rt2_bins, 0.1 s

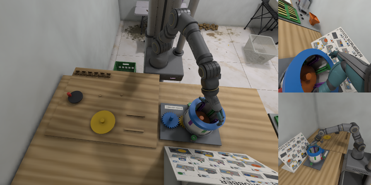R 534 220 1018, -1 0 -100, 88 48 -1, 81, tips 13 -31 89, 18 109 90, 4 111 91. Base. Camera 830 -87 1621, -53 -4 -85, -8 100 0

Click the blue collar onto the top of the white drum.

0 128 128 124 128 128 128 0 128 128 128 128 128 128 128 128 128 128 128 128
